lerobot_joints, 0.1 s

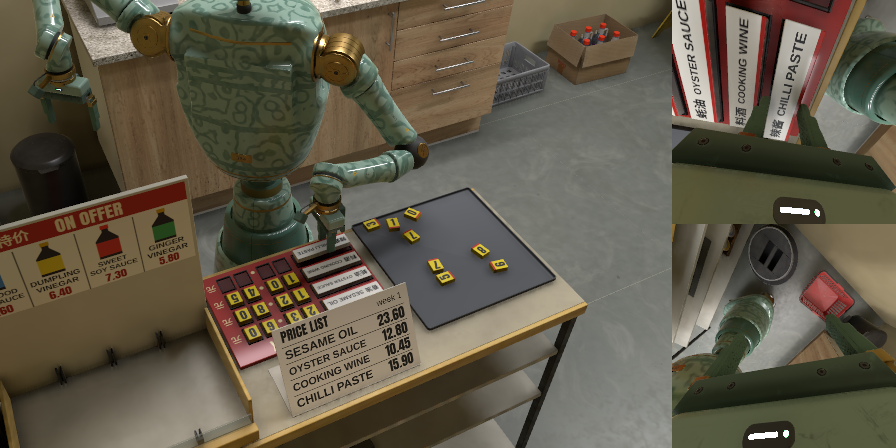R joints 22 125 -21 138 -89 77 -170, 273 -388 1100, 0 0 -100, 0 -100 0, 110. L joints -1 41 -20 132 85 -132 40, 281 266 848, 0 1 -100, -77 -64 0, 39. Torso joints 369. Base. Camera 1574 554 2140, -72 -15 -68, -22 97 3
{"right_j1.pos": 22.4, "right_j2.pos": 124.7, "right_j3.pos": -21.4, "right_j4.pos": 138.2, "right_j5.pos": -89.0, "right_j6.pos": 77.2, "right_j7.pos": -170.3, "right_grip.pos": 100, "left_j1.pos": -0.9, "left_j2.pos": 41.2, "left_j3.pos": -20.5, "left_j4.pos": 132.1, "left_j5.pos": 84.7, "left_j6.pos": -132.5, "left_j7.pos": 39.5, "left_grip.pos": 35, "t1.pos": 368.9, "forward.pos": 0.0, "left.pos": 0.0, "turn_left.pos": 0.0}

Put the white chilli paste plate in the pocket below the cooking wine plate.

{"right_j1.pos": 22.5, "right_j2.pos": 124.7, "right_j3.pos": -21.4, "right_j4.pos": 138.2, "right_j5.pos": -89.0, "right_j6.pos": 77.2, "right_j7.pos": -170.3, "right_grip.pos": 100, "left_j1.pos": -2.1, "left_j2.pos": 40.7, "left_j3.pos": -20.0, "left_j4.pos": 131.4, "left_j5.pos": 82.6, "left_j6.pos": -130.9, "left_j7.pos": 37.4, "left_grip.pos": 26, "t1.pos": 368.9, "forward.pos": 0.2, "left.pos": -0.1, "turn_left.pos": 0.0}
